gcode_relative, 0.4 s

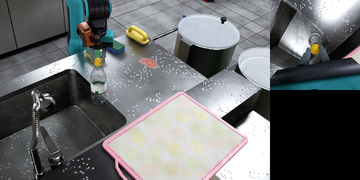R 268 -503 1114, 1 0 -100, 99 16 1, 30. Camera 435 -1452 1853, -1 73 -68, 99 8 7

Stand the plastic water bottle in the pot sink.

G91 G1 X-88.8 Y13.1 Z-23.0 A-0.4 B0.3 C-31.7 S0.4
